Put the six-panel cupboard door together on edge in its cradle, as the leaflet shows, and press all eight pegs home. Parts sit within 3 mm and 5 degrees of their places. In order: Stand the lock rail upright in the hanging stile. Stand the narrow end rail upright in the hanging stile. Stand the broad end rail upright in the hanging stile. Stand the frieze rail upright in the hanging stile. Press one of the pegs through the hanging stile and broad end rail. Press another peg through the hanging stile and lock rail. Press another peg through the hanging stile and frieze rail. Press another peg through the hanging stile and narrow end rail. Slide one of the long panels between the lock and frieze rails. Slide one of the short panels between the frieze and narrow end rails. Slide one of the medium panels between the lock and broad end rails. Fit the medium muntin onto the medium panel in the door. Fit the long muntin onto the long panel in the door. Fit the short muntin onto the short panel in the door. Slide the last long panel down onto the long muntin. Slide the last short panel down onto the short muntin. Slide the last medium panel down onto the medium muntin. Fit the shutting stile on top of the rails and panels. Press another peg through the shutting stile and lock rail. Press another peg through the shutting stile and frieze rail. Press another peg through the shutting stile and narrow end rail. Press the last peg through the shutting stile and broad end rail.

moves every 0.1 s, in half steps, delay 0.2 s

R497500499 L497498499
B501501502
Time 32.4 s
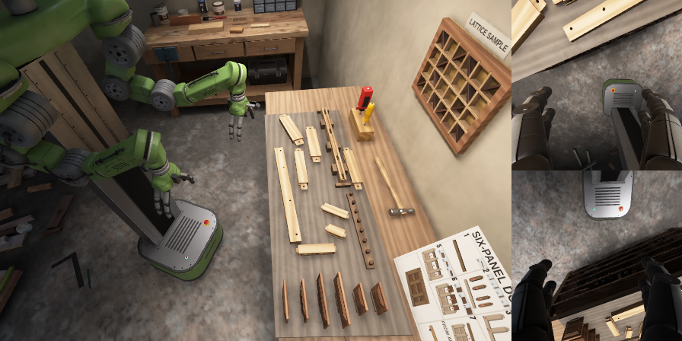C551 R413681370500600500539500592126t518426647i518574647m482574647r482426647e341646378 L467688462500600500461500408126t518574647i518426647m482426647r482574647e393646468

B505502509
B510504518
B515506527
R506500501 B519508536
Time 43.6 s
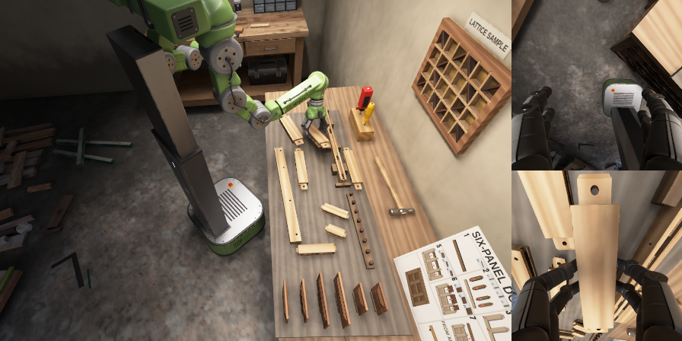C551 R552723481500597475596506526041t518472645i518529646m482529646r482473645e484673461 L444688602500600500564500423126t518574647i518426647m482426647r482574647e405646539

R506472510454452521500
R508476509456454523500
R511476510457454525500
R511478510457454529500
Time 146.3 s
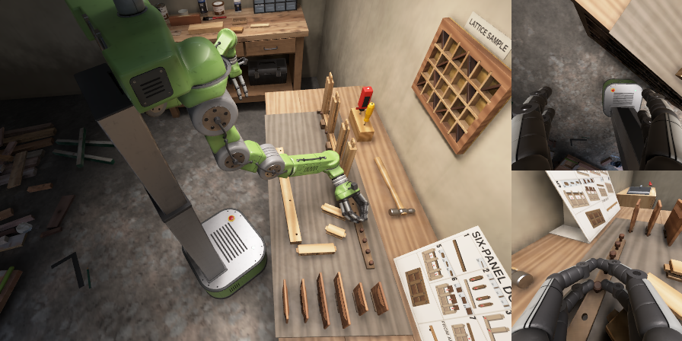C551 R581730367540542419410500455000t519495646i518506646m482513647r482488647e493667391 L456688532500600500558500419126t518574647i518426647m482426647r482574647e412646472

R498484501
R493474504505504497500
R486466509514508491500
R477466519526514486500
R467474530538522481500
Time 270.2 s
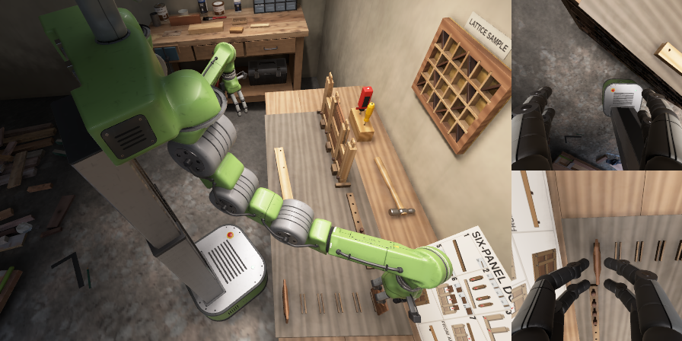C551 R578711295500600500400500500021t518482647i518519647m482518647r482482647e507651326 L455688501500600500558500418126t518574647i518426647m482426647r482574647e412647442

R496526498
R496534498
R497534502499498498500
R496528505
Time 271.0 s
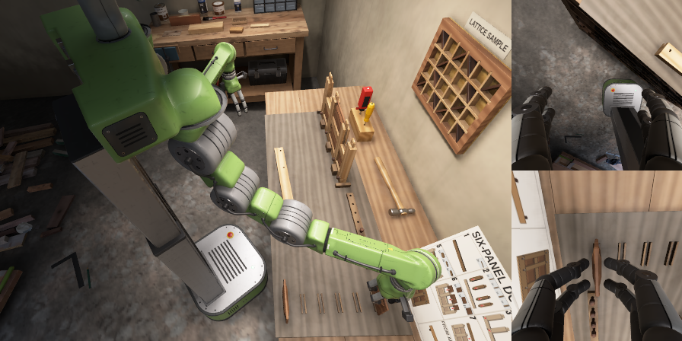C551 R578720296500600500400500499021t518482647i518519647m482518647r482482647e506654327 L455688502500600500558500419126t518574647i518426647m482426647r482574647e412647442

Rt500504500i500495500m500496500r500503500
Rt500506500i500493500m500494500r500505500
Rt500506500m500494500r500505500
Rt500506500i500493499m500493499r500505500
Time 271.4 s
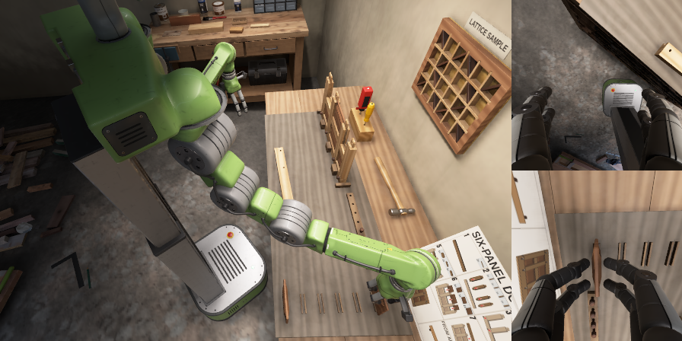C551 R577720296500600500400500499017t518484647i518517647m482517647r482483647e506654327 L455688502500600500558500419126t518574647i518426647m482426647r482574647e412647442

Rt500506500i500493499m500493499r500505500
Rt500506500i500494500m500494500r500505500
Rt500501499i500499499m500499500r500506500
Rt500504498i500495498m500496498r500503499
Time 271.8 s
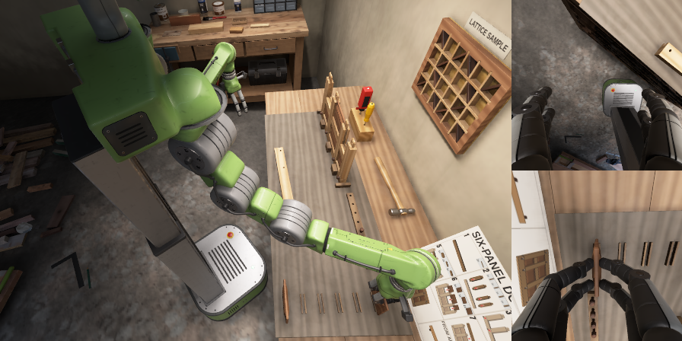C551 R578720296500600500400500499004t518490648i518510647m482510647r482488647e506654327 L455688502500600500558500419126t518574647i518426647m482426647r482574647e412647442

Rt500508496i500489495m500490495r500508496
Rt500512495i500484493m500485493r500512494
Rt500513495i500482492m500483493r500515493
Rm500484493
Ri500483492
R497496502t500512494
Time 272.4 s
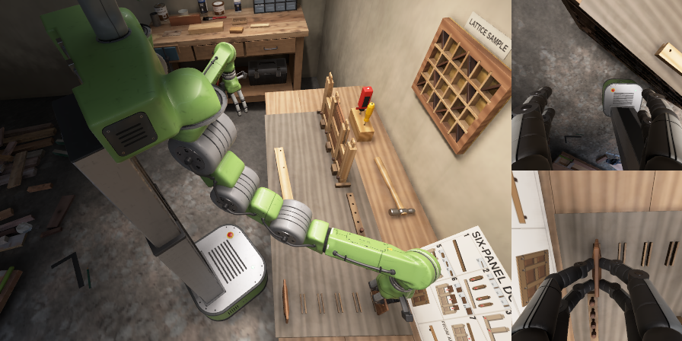C551 R577720296500600500400500499002t518492647i518509647m482509647r482491647e506654327 L455688502500600500558500419126t518574647i518426647m482426647r482574647e412647442

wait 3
R497490502
R497480502
R497462499
R498442501
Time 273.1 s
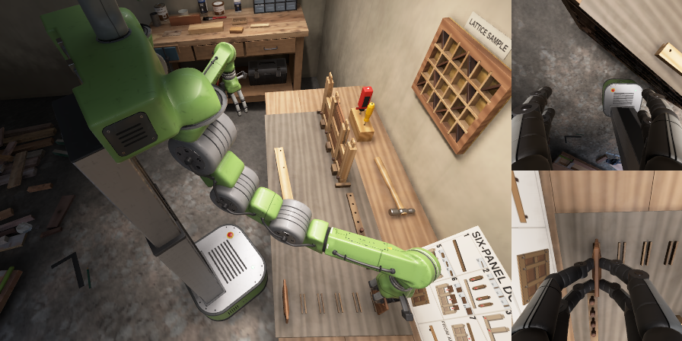C551 R577719296500600499400500499002t518492647i518509647m482509647r482491647e506654327 L455688502500600500558500419126t518574647i518426647m482426647r482574647e412647442

R500422514
R501414532
R508418558
R513426581
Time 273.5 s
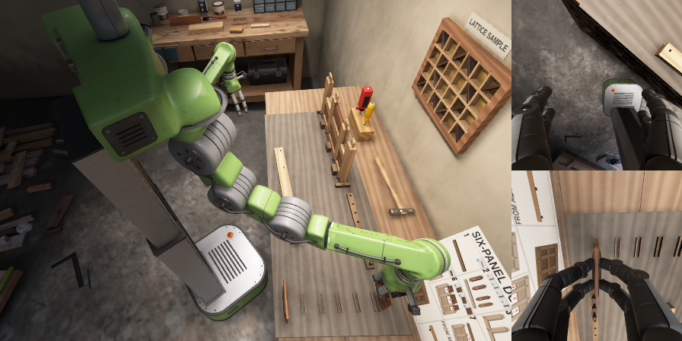C551 R578708297501600499400501499002t518492647i518509647m482509647r482491647e506652328 L455688502500600500558500419126t518574647i518426647m482426647r482574647e412647442

R517434598
R515442606
R514444609
R512446610
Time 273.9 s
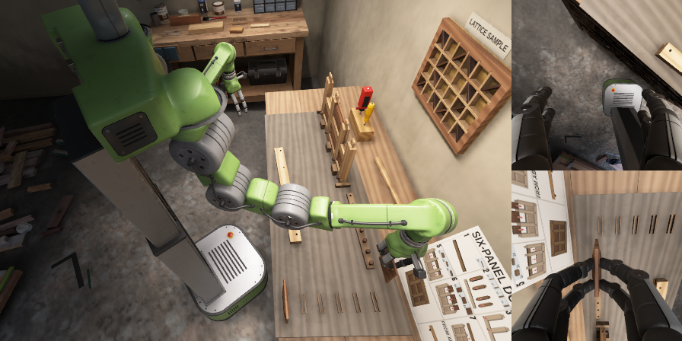C551 R581690316501600499400501499002t518492647i518509647m482509647r482491647e507646334 L455688502500600500558500419126t518574647i518426647m482426647r482574647e412647442

R512448610503500501500e515462543 Le501502502
R510450610
R508450611
R506450612
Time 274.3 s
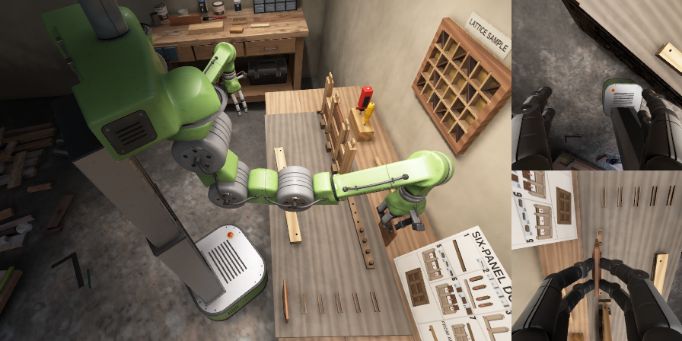C551 R584679341501600499400501499002t518492647i518509647m482509647r482491647e510640344 L455688502500600500558500418126t518574647i518426647m482426647r482574647e412647442

R504450611
R501452610502502499500
R497452613
R495454612503500501500
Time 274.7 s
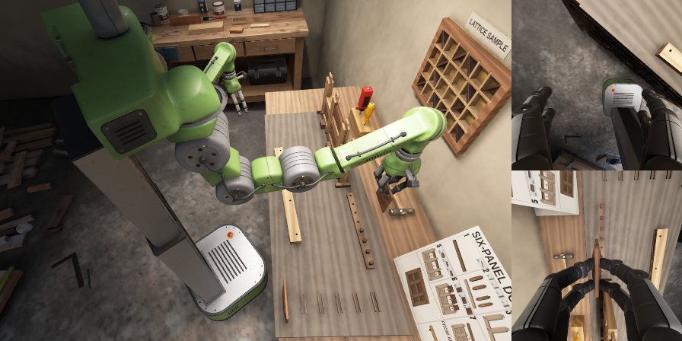C551 R586670362501600500400501499002t518492647i518509647m482509647r482491647e513632354 L455688502500600500558500419126t518574647i518426647m482426647r482574647e412647442

R489456611
R485458611
R480460612
R476462612
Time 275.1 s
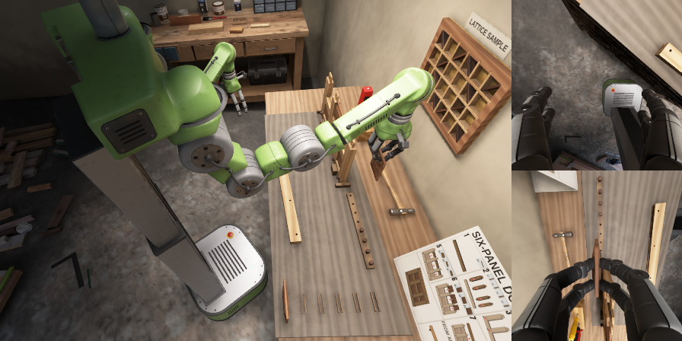C551 R585659390500600500400500500002t518492647i518509647m482509647r482491647e516625365 L455688502500600500558500419126t518574647i518426647m482426647r482574647e412647442

R471468612500500500500
R466474611
R466484604
R471492594
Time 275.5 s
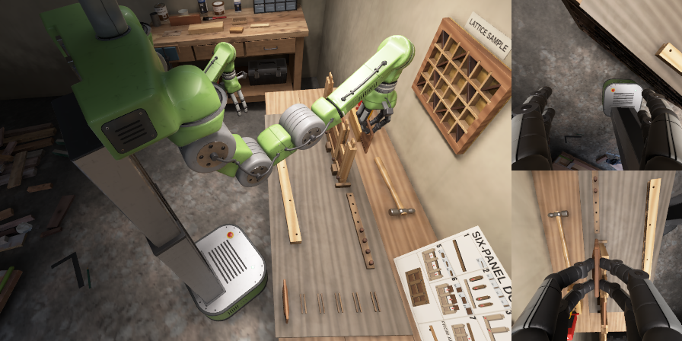C551 R580652415500600499400500500002t518492647i518509647m482509647r482491647e517617378 L455688502500600500558500419126t518574647i518426647m482426647r482574647e412647442

R482500566
R491506539500500500500
R498506515
R498500501
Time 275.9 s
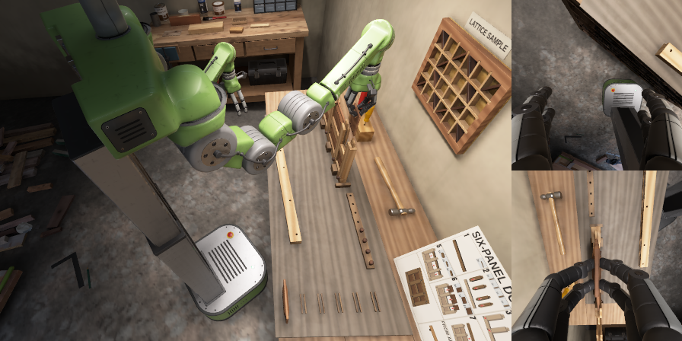C551 R575651434500600499400500500002t518492647i518509647m482509647r482491647e517615390 L455689502500600500558500419126t518574647i518426647m482426647r482574647e412647442

hold
hold
hold
hold
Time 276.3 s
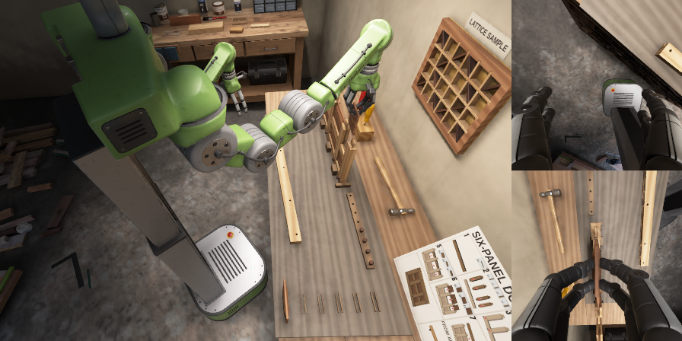C551 R575652435500600499400500500002t518492647i518509647m482509647r482491647e517616392 L455688502500600500558500419126t518574647i518426647m482426647r482574647e412647442

hold
R500500496
hold
hold
hold
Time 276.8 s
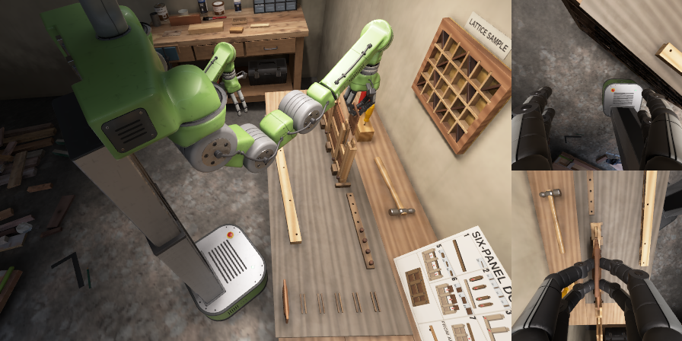C551 R575652435500600499400500500002t518492647i518509647m482509647r482491647e517616391 L455689502500600500558500419126t518574647i518426647m482426647r482574647e412647442

R496504498502498499500
R498512497503496501500t500511495m500484492
R499522494500496500500
R498530497500498500500
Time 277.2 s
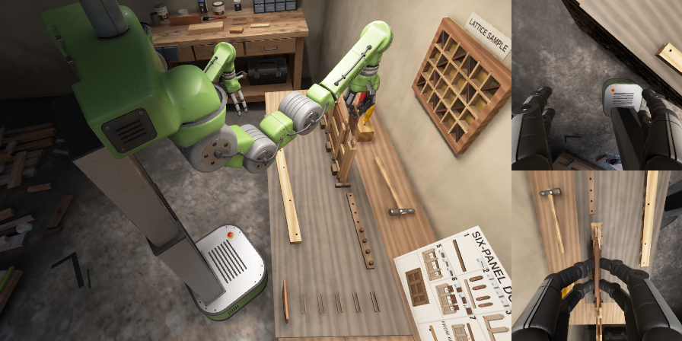C551 R575652435500600500400500499002t518492647i518509647m482509647r482491647e517617391 L455688502500600500558500419126t518574647i518426647m482426647r482574647e412647442

R496534498
R498536497
R498542497
R498552497
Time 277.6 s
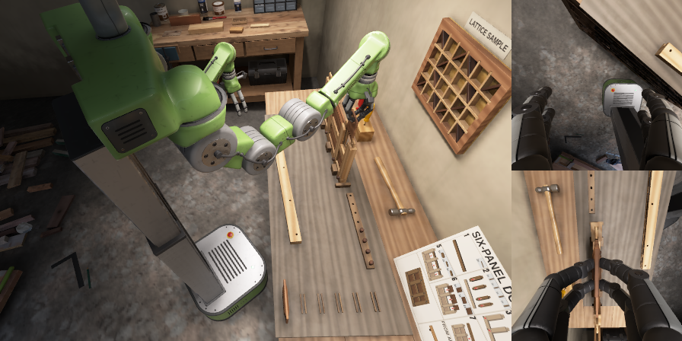C551 R575660435500600500400500497002t518492647i518509647m482508646r482490647e517622391 L455689502500600500558500419126t518574647i518426647m482426647r482574647e412647442

R498568497
R498576497
R496566498
R497546499
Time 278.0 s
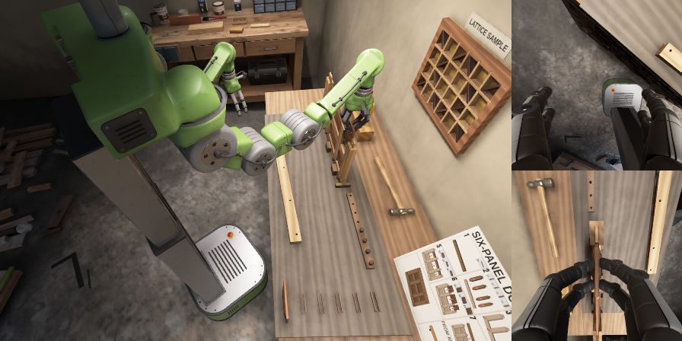C551 R575673434499600500400499497002t518492647i518509647m482508646r482490647e516631390 L455688502500600500558500419126t518574647i518426647m482426647r482574647e412647442

R498528497
R498514497t500508497i500487494m500488495r500511495
Rt500503499i500495498m500496498r500504498
Rt500499500i500501500m500501500r500499500
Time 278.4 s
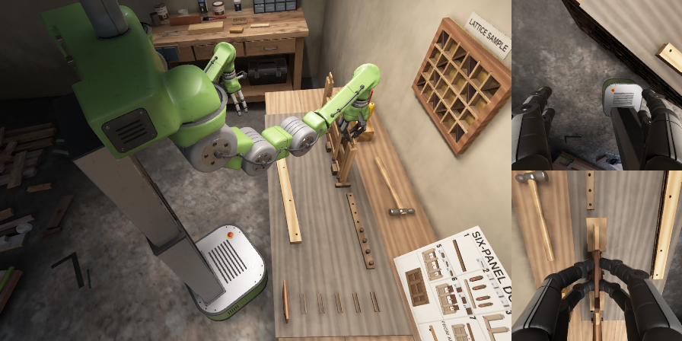C551 R575683434499600500400499498002t518492647i518509647m482508646r482490647e515637389 L455689502500600500558500419126t518574647i518426647m482426647r482574647e412647442

Rt500499500i500501500m500501500r500499500
Rt500498500i500502500m500502500r500498500
Rt500498500i500502500m500502500r500498500
Rt500494500i500505500m500506500r500495500
Rt500493500i500506500m500506500r500494500
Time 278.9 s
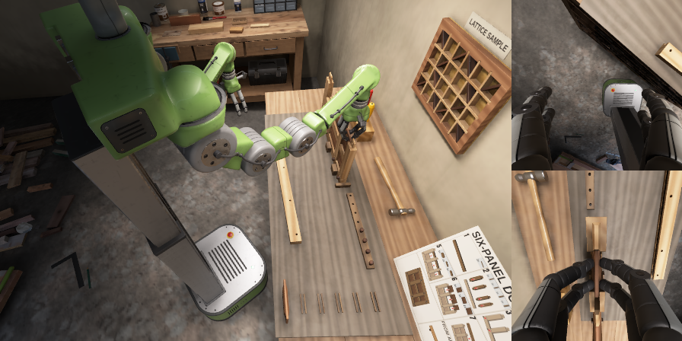C551 R575683435500600500400500497006t518489648i518511647m482511647r482488647e515638389 L455689502500600500558500419126t518574647i518426647m482426647r482574647e412647442

Rt500495499i500505499r500496500
hold
hold
hold
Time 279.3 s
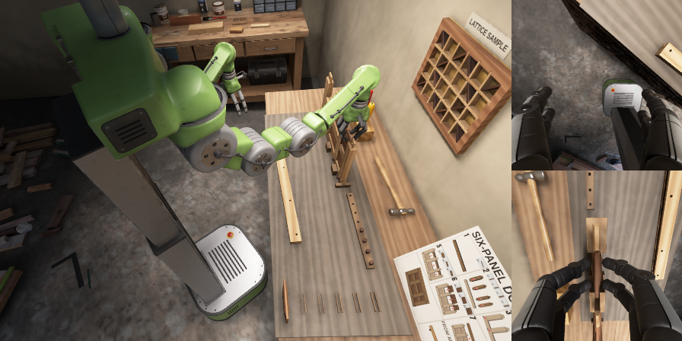C551 R575683434500600500400500498018t518483647i518517647m482516647r482483647e515638389 L455688502500600500558500419126t518574647i518426647m482426647r482574647e412647442

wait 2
R496488498
R495474496
R489454486
R481440470502502499500t500499500m500501500r500499500
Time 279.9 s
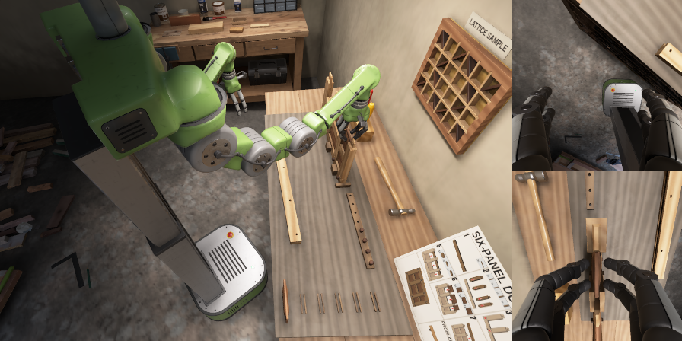C551 R575682434500600500400500498020t518482647i518518646m482517647r482483647e515637389 L455689502500600500558500419126t518574647i518426647m482426647r482574647e412647442

R474448440507504496500 L498498497
R473466411511508491500m500501500
R473490389516512488500
R476510376519514488500
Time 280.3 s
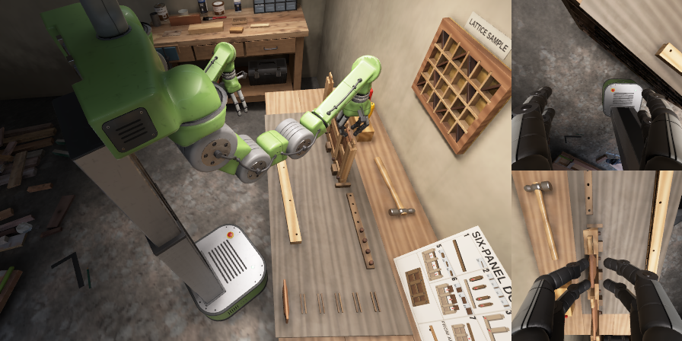C551 R572672428502600503400502499020t518482647i518518646m482518647r482482647e512637384 L455689502500600500558500419126t518574647i518426647m482426647r482574647e412647442

R480524373519514488500
R479532376516514488500
R475536381514512489500
R471538382512510490500
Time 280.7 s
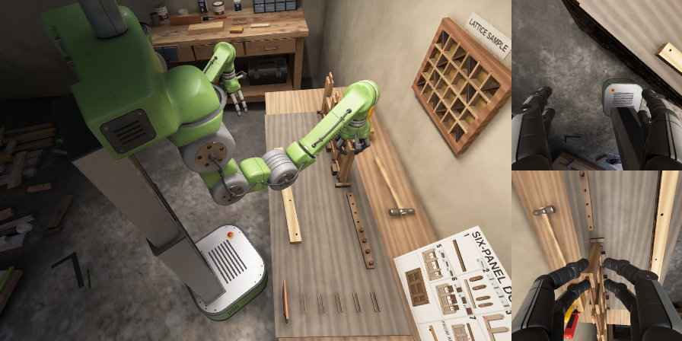C551 R567672403514598516401512510021t518481647i518518646m482518647r482482647e499652366 L455688502500600500558500419126t518574647i518426647m482426647r482574647e412647442

R463536381510508494500
R457536383508506495500
R452536386505504497500
R447534389503504498500
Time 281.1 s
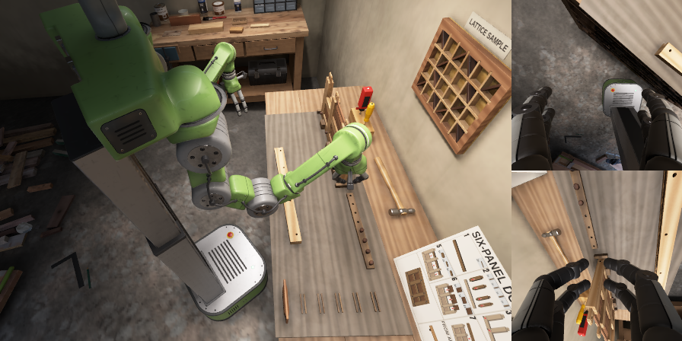C551 R561680378523594525404518519021t518481647i518518646m482518647r482482647e484665351 L455688502500600500558500419126t518574647i518426647m482426647r482574647e412647442

R444532391
R440532393
R435530397495498503500
R430530400492496505500
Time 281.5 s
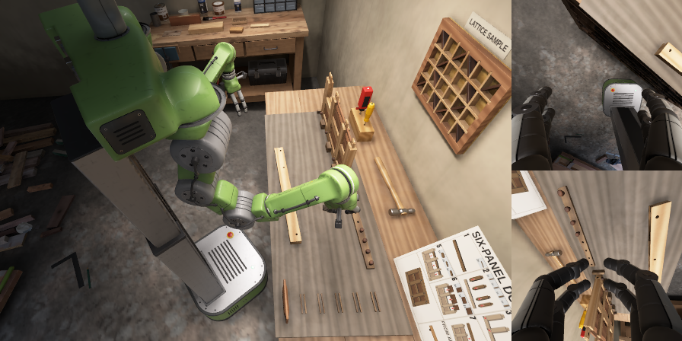C551 R550687353526592528405520522021t518481647i518518646m482518647r482482647e469669346 L455688502500600500558500419126t518574647i518426647m482426647r482574647e412647442

R427528402490496506500
R424528401488494507500
R421528403488492510500
R418528407484492512500
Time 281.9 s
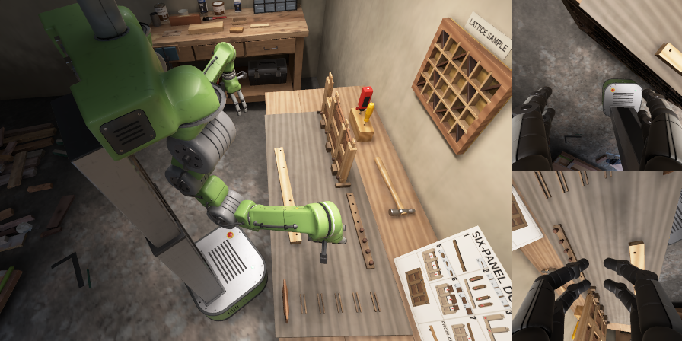C551 R538693334524594526404519520021t518481647i518518646m482518647r482482647e460668347 L455688502500600500558500419126t518574647i518426647m482426647r482574647e412647442

R418530410481490514500
R418532414479488516500
R422538421478486518500
R430542430478486518500
